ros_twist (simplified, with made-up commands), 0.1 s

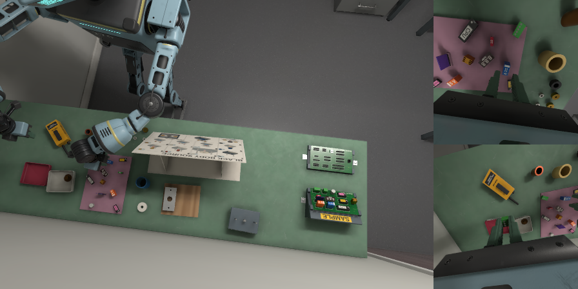R 601 -189 229, 0 -1 -100, -17 98 -1, 13. L 608 75 76, -1 1 -100, -100 -2 1, 25. Base. Camera 679 616 1302, -22 -6 -97, -27 96 0

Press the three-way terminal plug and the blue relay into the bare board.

right_twist: {linear: {x: 0.000, y: 0.000, z: 0.000}, angular: {x: 0.00, y: 0.00, z: 0.00}}
right_gripper: {position: 0.000}
left_twist: {linear: {x: -0.002, y: -0.005, z: -0.051}, angular: {x: 0.00, y: 0.00, z: 0.00}}
left_gripper: {position: 0.026}
cmd_vel: {linear: {x: 0.000, y: 0.000}, angular: {z: 0.00}}
